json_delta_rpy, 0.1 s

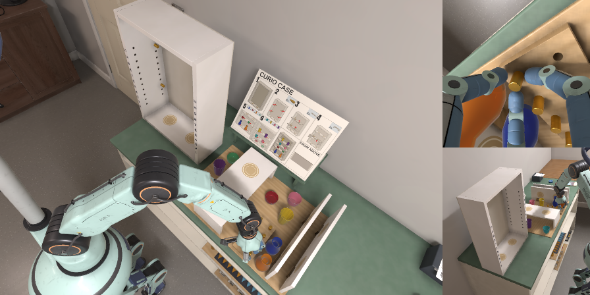R 353 -426 44, -4 -28 -96, 93 34 -14, 23, tips 0 -19 147, 17 10 146, -17 10 147. Base. Camera 57 -450 1071, 46 34 -82, 67 -74 7

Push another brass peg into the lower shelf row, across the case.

{"arm": {"grip": 0.10, "thumb": {"thumb_x": 0.0, "thumb_y": 1.0, "thumb_z": 0.0}}}
